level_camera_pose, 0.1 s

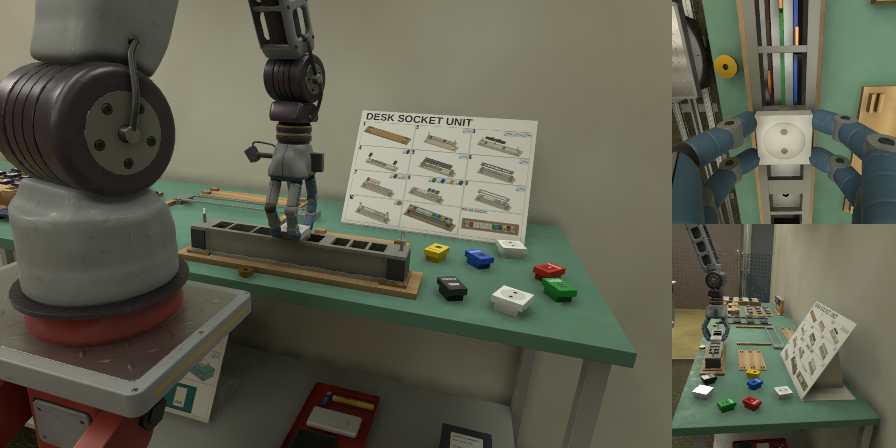R -67 242 744, 0 100 0, 29 0 96, 42, tips 18 -29 146, 18 30 146, -18 29 146, -18 -29 146. Base. Camera 322, 1 30 95, 100 -4 0
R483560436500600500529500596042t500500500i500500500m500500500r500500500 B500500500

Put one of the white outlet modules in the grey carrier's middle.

R483561436500600500529500596044t500499500i500501500m500501500r500499500
